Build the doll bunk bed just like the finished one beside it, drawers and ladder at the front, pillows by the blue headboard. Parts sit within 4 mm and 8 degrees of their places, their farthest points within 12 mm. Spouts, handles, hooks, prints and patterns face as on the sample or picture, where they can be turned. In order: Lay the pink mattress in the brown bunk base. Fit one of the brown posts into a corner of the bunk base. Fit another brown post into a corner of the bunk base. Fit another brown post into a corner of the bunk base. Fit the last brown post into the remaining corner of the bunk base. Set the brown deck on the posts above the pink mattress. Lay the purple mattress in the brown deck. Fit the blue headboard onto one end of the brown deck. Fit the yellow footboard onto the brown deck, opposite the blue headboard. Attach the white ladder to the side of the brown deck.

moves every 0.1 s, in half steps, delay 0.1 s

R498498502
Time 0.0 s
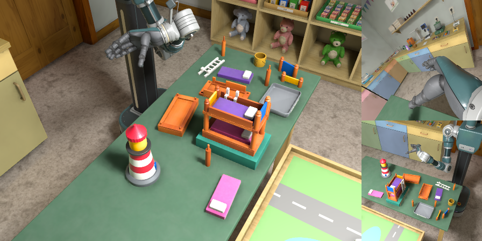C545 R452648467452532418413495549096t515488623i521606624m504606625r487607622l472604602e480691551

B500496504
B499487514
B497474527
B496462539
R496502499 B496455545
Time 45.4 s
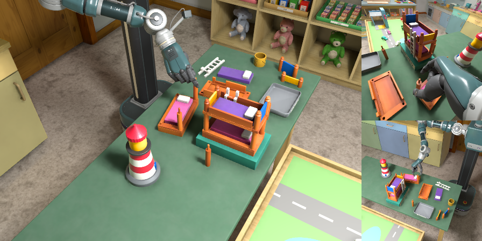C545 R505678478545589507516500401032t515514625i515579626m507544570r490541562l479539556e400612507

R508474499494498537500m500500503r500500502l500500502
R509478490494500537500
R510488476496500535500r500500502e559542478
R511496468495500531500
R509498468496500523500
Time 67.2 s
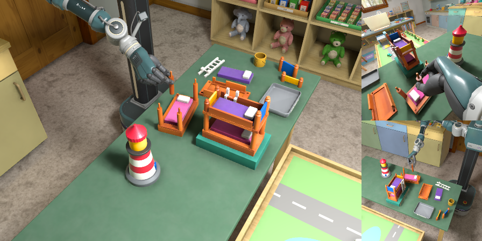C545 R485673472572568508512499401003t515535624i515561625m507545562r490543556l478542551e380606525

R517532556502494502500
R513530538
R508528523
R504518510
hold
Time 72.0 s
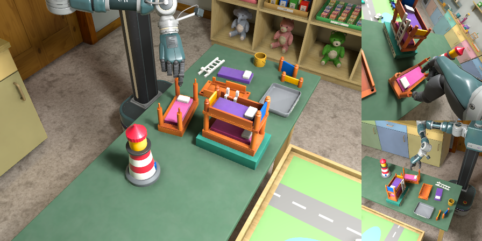C545 R492673475500600501517501401038t515510624i515583626m506543574r490541566l479539560e405614504

R498510502
R499514504
R499516506500500502500
R499520506
R499520506502500502500
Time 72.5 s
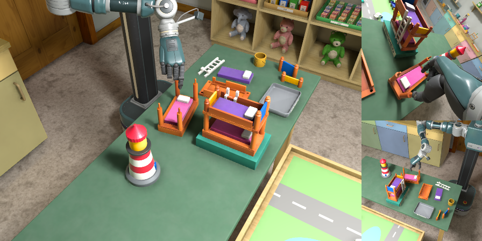C545 R491676475500600500517500401038t515510624i515583626m506543574r490541566l479539560e405614504

R497524507
R497530505500500502500
R497530505
R497526505
R498504502496500501500
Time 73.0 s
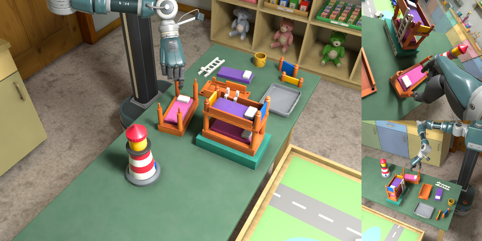C545 R492677476499600502517502401037t514511623i515583626m506543574r490541566l479539560e406614504

R500484500494500499500t502499502
R502480500
R503486504494500499500
R501494506t500500499
Rt499500499
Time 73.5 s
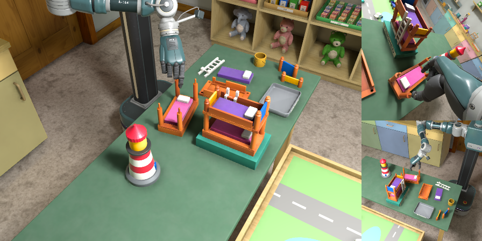C545 R492674475500600500517500401038t516510625i515583626m506543574r490541566l479539560e405614504

R498498502
hold
hold
hold
R498498502
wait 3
R501490504
R501482504
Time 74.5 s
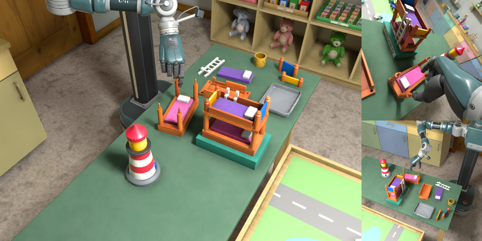C545 R492674475500600500517500401038t515510624i515583626m506543574r490541566l479539560e405614504

R499484504
R498492502
hold
hold
hold
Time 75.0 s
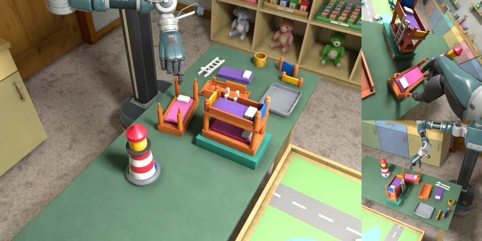C545 R492672475500600500517500401038t515510624i515583626m506543574r490541566l479539560e404614504

hold
hold
R501498504
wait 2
R500500502
hold
Ri500502500m500500501
Rt500495501i502507501m499501512
Rt500487501i505515501m499511532
Rt500481499i506516499m499540546
Rt500483498i507514498m501559537
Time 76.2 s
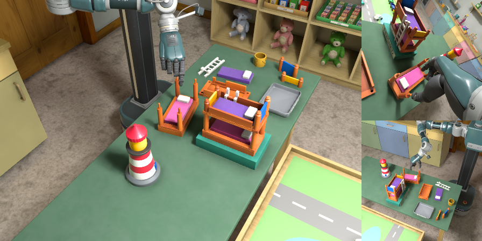C545 R492672475500600500517500401049t515504625i517592627m505544589r490541566l479539560e405614504

Ri504507498m501544517
Rm501526502
Rm501511499
hold
hold
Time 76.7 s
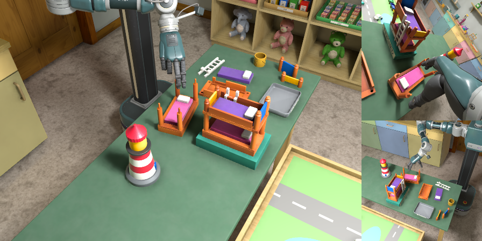C545 R492672475500600500517500401096t515488623i523605624m506604625r490541566l479539560e405614504

hold
hold
R501482504t500502501i500498501m500497500
R505468505500504498500
R518472511501510492500
R532490519502516486500
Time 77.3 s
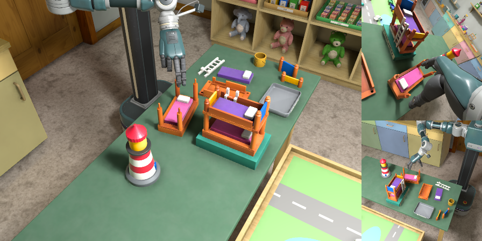C545 R492669475500600499516499401096t515489623i523604625m507604625r490541566l479539560e405614504

R545506525503520481500
R549514528503526479500
R554516530500528476500
R556518531498528474500
R556524531496528474500e554516481
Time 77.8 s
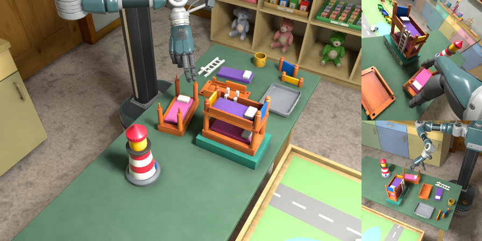C545 R504670481517598499496500400096t515490624i523604625m507604625r490541566l479539560e414617500

R556528531496528476500e560520482
R556532531494528477500
R554542534494528477500
R550548530494526477500
R543552527493524481500
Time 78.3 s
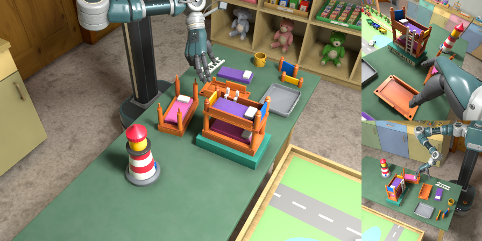C545 R520678488537592488471500404096t515490624i523604625m507604625r490541566l479539560e431624495

R537550524493520485500
R532546521494516487500
R520540513496510490500
R510532509497506494500
R503518506
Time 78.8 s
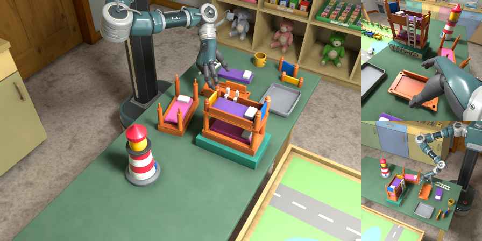C545 R530690493546585477455500411096t515490624i523604625m507604625r490541566l479539560e445635496

hold
hold
hold
R502514500e504498499
R508530497
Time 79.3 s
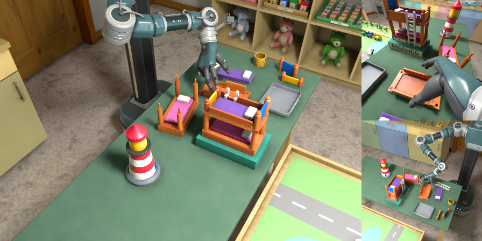C545 R530693493547585476454500411096t515490624i523604625m507604625r490541566l479539560e446637497

R512534496
R510530496
R508524499
R506518499
hold
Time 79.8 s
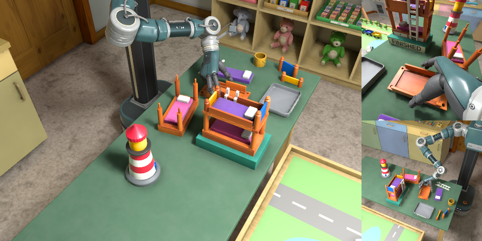C545 R533701492547585476454500411096t515490624i523604625m507604625r490541566l479539560e448640497

R500502502
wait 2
Rt500504501i500495500m500495500
hold
Rt500506500i500495500m500495500
Rt500505500i500495500m500495500
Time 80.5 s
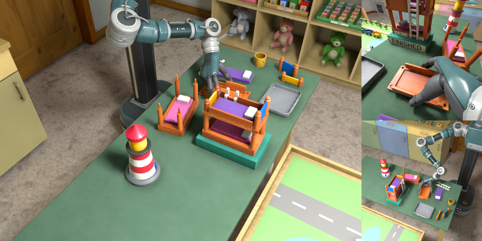C545 R533702492547585476454500411091t515493624i523599625m507600625r490541566l479539560e449640498

Rt500504500i500495500m500495500
Rt500505500i500495500m500495500
Rt500501500i500501500m500495500
Rt500505500i500498500m500498500
Rt500512502i500494501m500496500r500500498l500501498
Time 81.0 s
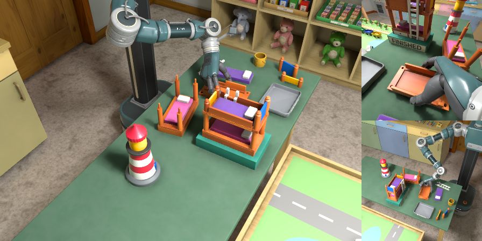C545 R533702492547585476454500411083t515497624i523595625m506594625r490541566l479539560e449640498

Rt501519502i500491501m500492500r500500497l501500497
Rt501519502i500491501m500491500l501501497
Rt501519501i499490501m500490500r500500497l501501497
Rr500500497
Rr500500497l500500498
Rt501518501r500500497l500500498
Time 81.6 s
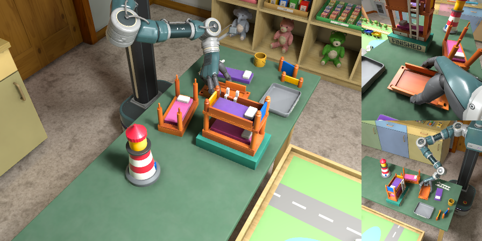C545 R533702492547585476454500411080t515499625i523594625m507594625r490541561l479540555e449640498

R500490502
R500472502r500501497l500501498
R498450500500498500500
R491432497500492500500e476460488
R485414492500486500500r499501498l500501498
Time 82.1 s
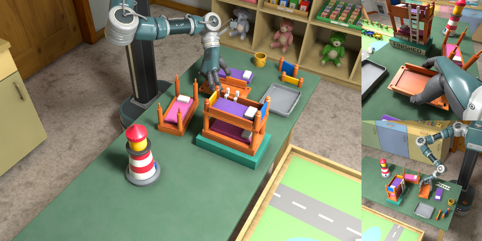C545 R533695491547585477455500410080t515499625i523594625m507594625r490541557l479541552e448638497

R480400487500478500500
R475400484500472500500
R470406481500466500500
R468426477500462500500
R465452475500460500500
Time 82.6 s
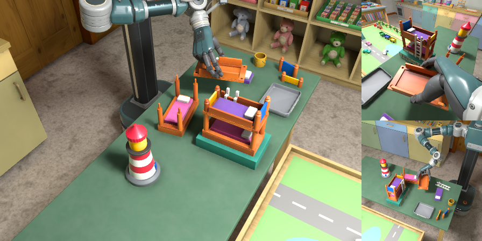C545 R526671487551585489478500402080t515499625i523594625m507594625r490542556l478542551e431624495

R463476476500460500500
R465488475500460500500
R465496475500460500500
R465498475500460500500
R465498475500460498500
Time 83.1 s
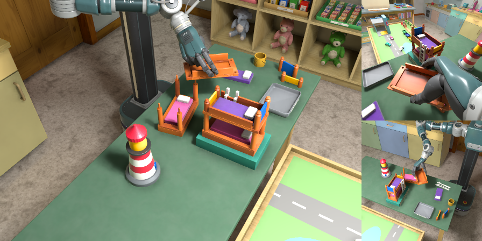C545 R517666481552585508515501401080t515499625i523594625m507594625r490542556l478542551e408616502

R466498477500460498500
R466498477500460500500
R468496477500460500500
R468496477498460500500
R468498477498460500500
